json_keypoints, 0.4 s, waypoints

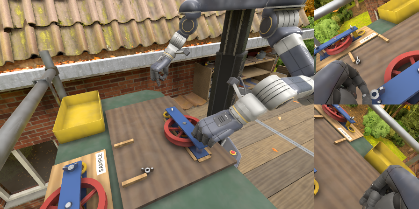R 396 -183 953, 13 -2 -99, 96 -24 13, 0, tips 21 45 80, 17 48 124, 6 44 75, -10 40 67, -23 39 60. L 571 157 901, -9 -26 -96, -81 58 -8, 0, tips 17 -37 106, 19 -52 108, 7 -45 62, -10 -43 56, -22 -42 51. Base. Camera 929 291 1266, -62 -58 -52, -66 75 -5
{"right": {"points": [381.2, -180.2, 1071.7, 386.7, -180.5, 951.4, 406.0, -185.2, 954.0], "thumb": [21.1, 44.5, 80.4], "index": [17.2, 47.8, 124.2], "middle": [6.0, 43.7, 74.7], "ring": [-10.1, 40.3, 66.6], "little": [-22.5, 38.9, 60.2]}, "left": {"points": [581.9, 187.3, 1016.5, 562.9, 162.3, 900.2, 579.2, 150.8, 901.8], "thumb": [17.4, -36.8, 105.8], "index": [19.0, -52.2, 107.9], "middle": [6.5, -45.1, 62.4], "ring": [-10.4, -43.0, 55.7], "little": [-22.1, -42.3, 50.7]}, "base": [0.0, 0.0, 0.000]}

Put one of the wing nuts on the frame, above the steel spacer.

{"right": {"thumb": [21.9, 44.6, 80.7], "index": [17.1, 47.1, 124.3], "middle": [5.9, 43.1, 75.3], "ring": [-10.1, 40.3, 66.5], "little": [-22.5, 38.9, 60.1]}, "left": {"points": [583.1, 190.6, 1007.2, 563.7, 161.8, 891.9, 579.9, 150.4, 893.7], "thumb": [18.4, -43.9, 102.2], "index": [20.1, -45.7, 104.2], "middle": [6.5, -45.1, 62.3], "ring": [-10.1, -42.4, 55.8], "little": [-21.7, -42.3, 50.6]}, "base": [-0.1, 0.1, 0.000]}
